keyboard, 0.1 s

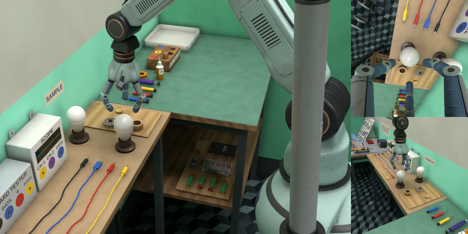R -153 672 1118, -7 100 4, -86 -8 50, 66, tips 0 -41 146, 36 21 147, -35 20 147. Camera 828, 0 54 84, 100 0 0

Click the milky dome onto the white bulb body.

> d5 r10 w8 i2 e1 j3 z28
